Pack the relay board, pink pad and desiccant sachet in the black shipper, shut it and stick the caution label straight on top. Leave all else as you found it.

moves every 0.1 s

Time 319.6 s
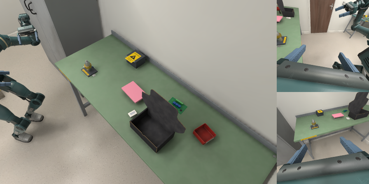C552 R305717443580545539549487414110e239751378 L293729542529542414405503470110e259775612

L500500500500500500460
L506502495501500500460
L516505488502500501460
L526508480502499501460
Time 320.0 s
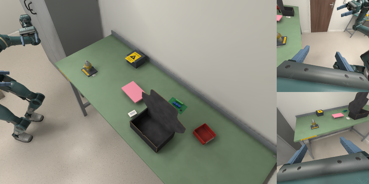C552 R305717443581545539549487414110e239751378 L298731539529544415405503470082e260774612

L533510474503498502460
L537509471504498502460e526489485
L539507471505498502460e531490478
L540504472505498502468
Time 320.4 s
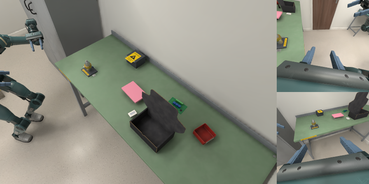C552 R305717443581545539549487414110e239751379 L315735526529551419405502468046e271769606

L541501473505498502500
L543498474506498503500
L544496476507498503500
L545493480507497503500
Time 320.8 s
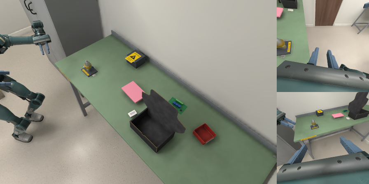C552 R305717443581545539549487414110e239751379 L333734516528560425406501465028e284760594

L546491484508497503500
L547492488508497504500
L548493491508497504500
L548495495508497503500
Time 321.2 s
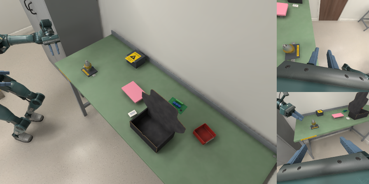C552 R305717443581545539549487414110e239751379 L354731511527571435408500462028e294745580

L548498498508497503500
L543500500507498502500
L536502501505498502500
L524502501503498501500
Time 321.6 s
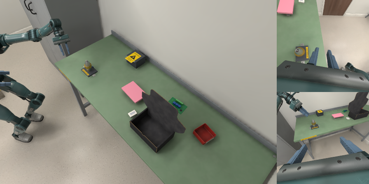C552 R305717443581545539549487414110e239751379 L372731511525578442409499459028e297729566

L511501500
hold
hold
hold
B501499500
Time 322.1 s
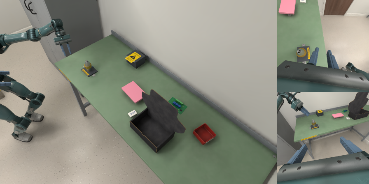C552 R305717443581545539549487414110e239751379 L373731511526578443409500459028e297726563

B503498501
L500500500 B506496502
B509493503
B513490503
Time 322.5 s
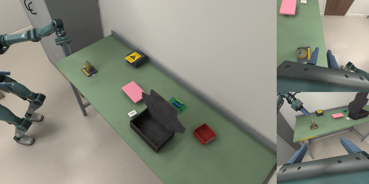C552 R307717441580545539550487414110e242751377 L375731511526578443409500458028e298726561

B516488504
B519486505
B522484507
B525482507
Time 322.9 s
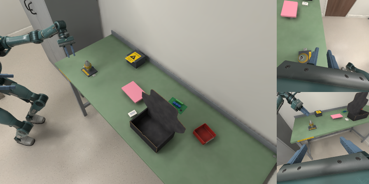C552 R315717435580545541551487415110e251751370 L382731506527578443410500457028e305726556

B528480508
B530479508
B533476509
B535474510
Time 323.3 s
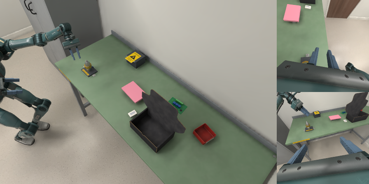C552 R329717427579545543553487416110e266751360 L394731499529578444411500454028e315726547

B538472511
B540471512
B543470512
B544469512
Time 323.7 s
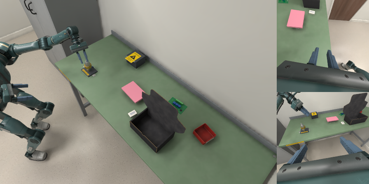C552 R344717418577545545556487418110e286751347 L407731492530578445412500452028e329726535

B546467513
B548465514
B550464514
B551464514
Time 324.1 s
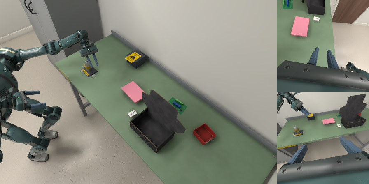C552 R369717404575545549559487421110e311751332 L428731481533578446415500448028e346726522

B552463514
B553462515
B553462515
B553462515
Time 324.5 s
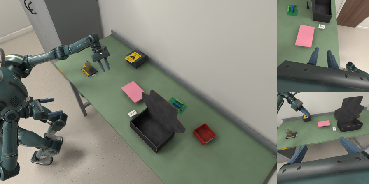C552 R394717392573545552563487423110e340751317 L449731471535578448417500444028e365726509

B554462515
B555461515
B554461515
B554461516
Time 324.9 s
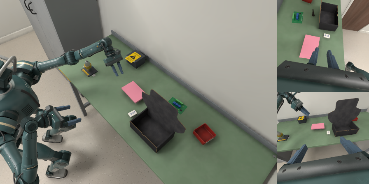C552 R417717382571545555566487426110e369751304 L469731463537578449420500441028e386726496

B554462516
B553462515
B551463514
B551464514
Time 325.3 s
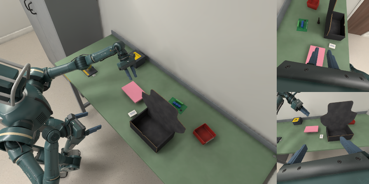C552 R443717372568545558569487429110e399751291 L491732456540578451422500437028e407726484

B550465514
B549465514
B546467513
B544468512
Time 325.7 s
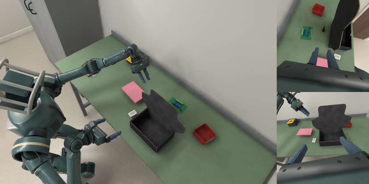C552 R468717363565545561572487432110e427751281 L512731449542578453425500434028e426726475

B542469512
B541470512
B539472511
B537474510
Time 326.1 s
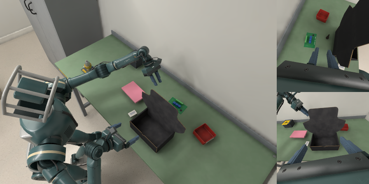C552 R491717356563545564575487435110e451751274 L532731444544578455428500431028e443726467

B534476509
B531478509
B528479508
B525481507
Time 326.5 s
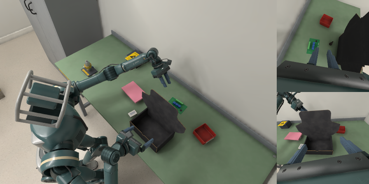C552 R507717352561545565577487437110e469751269 L546731441545578456430500429028e456726462

B522484506
B520486506
B517488505
B514490504
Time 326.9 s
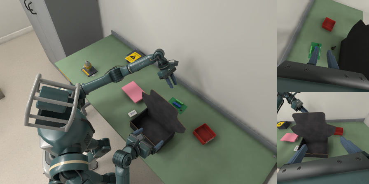C552 R517717350560545566578487439110e481751266 L554731440546578457431500427028e465726458

B510492503
B507495502
B504497501
hold
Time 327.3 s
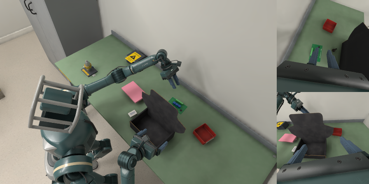C552 R522717349559545567578487439110e486751265 L558731439546578457432500427028e468726457

hold
hold
hold
hold
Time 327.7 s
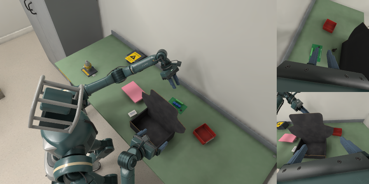C552 R522717349559545567578487439110e486751265 L558731439546578457432500427028e468726457

L496513504501500501500
L492528509
L489542511502499502500
L489548509502498503500
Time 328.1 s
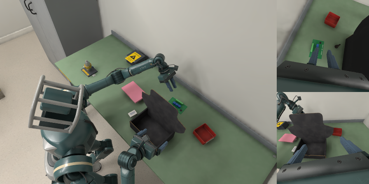C552 R522717349559545567578487439110e486751265 L555745442545580460433500426028e465736463

L498551506502499503500
L510549504502499502500
L516542504
L516531504
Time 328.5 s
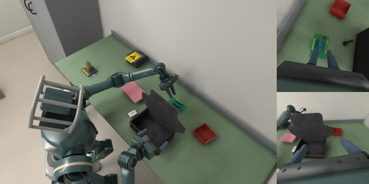C552 R522717349559545567578487439110e486751264 L558763444543582462434500425028e464746464

L509517503
L503505501
hold
hold
L504512497
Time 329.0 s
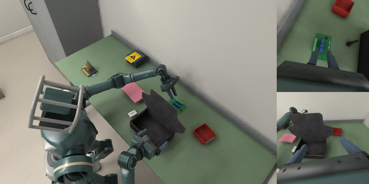C552 R522717349559545567578487439110e486751265 L560768445543582462434500425028e465746462

L509524494
L511528492500499501500
L511524492
L511522491
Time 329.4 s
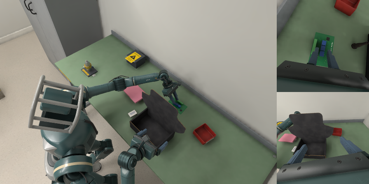C552 R522717349559545567578487439110e486751265 L565778442543582462434500425028e468748457

L510519492
L506511495
hold
hold
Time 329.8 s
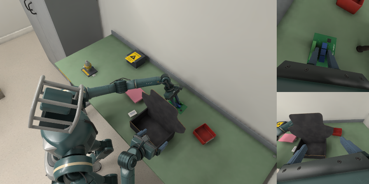C552 R522717349559545567578487439110e486751265 L567784439543582462434500425028e470748453

L500500500500500500484
hold
hold
hold
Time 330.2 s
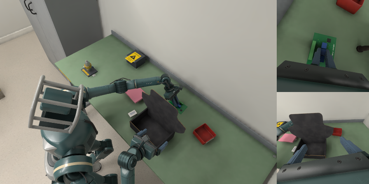C552 R522717349559545567578487439110e486751265 L567784439543582462434500425016e470748453

R501500501 L500498500
R505499504500501501500 L500488500500500500495
R509498508500503503500 L499477500
R510496514499504505500 L493468500500501500500
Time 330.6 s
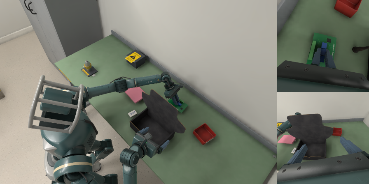C552 R525717351560547565577489437110e488750267 L567777439543582462434500425016e470746454

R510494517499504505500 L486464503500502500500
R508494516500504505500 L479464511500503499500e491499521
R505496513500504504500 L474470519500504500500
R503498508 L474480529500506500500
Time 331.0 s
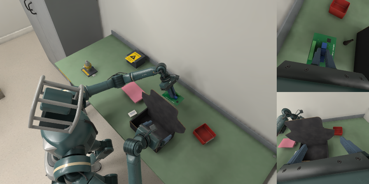C552 R528715358560551561574494433110e494745276 L557763445541582460430500428016e465745462

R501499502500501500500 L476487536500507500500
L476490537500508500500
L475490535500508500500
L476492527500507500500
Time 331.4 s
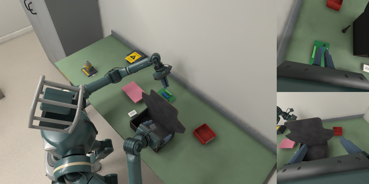C552 R528715358560551561574494432110e494744277 L546758461537582456423501437011e459743471

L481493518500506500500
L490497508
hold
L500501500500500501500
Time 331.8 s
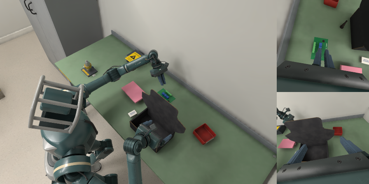C552 R528715358560551561574494433110e494744277 L543757464535582454420500440011e456743475

hold
hold
L502514500500498500517
L504529500500497500500
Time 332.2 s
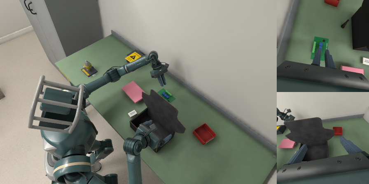C552 R528715358560551561574494433110e494744277 L543761464535582455421500439019e456744475

L504538500500496500500
L505538498500496500500
L507535495500497500500
L508529492
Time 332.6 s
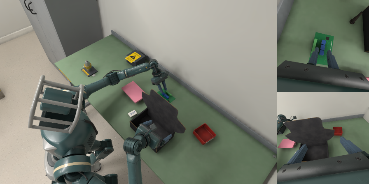C552 R528715358560551561574494433110e494744277 L546777463537582457424500435028e454753475

L509524491
L508519491
L505511494
hold
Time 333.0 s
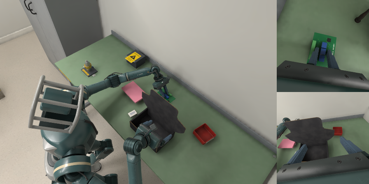C552 R528715358560551561574494433110e494744277 L548784460537582457424500435028e456756472

hold
hold
L500500500500500500482
hold
hold
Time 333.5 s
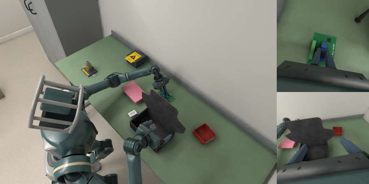C552 R528715358560551561574494433110e494744277 L548784460537582457424500435016e456756472

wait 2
L500500500500500500494
L500494500
L500485500
L499473501
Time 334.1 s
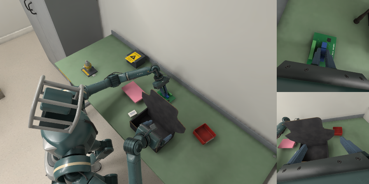C552 R528715358560551561574494433110e494744277 L548781460537582457424500435016e456754472

L499465503
L493463507500502500500
L484466512500505500500
L482470515500507500500
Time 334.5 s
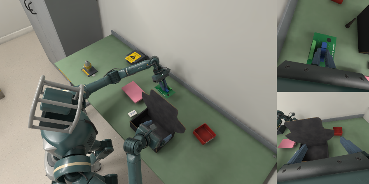C552 R528715358560551561574494433110e494744277 L545766463536582456422500438016e456747474

L488474512499506500500
L495482507500503500500
hold
L500499500500501500500
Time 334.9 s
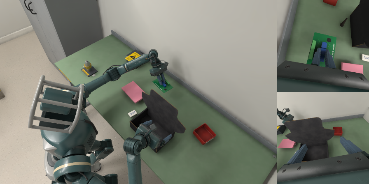C552 R528715358560551561574494433110e494744277 L542758467533582454418500442016e456741475

L500500500
hold
B500499501
B499497504
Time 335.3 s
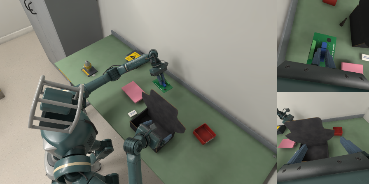C552 R528715358560551561574494433110e494744276 L541758467533582453418500443016e456741475

B498493508
B497489512
B496485516
B496482520
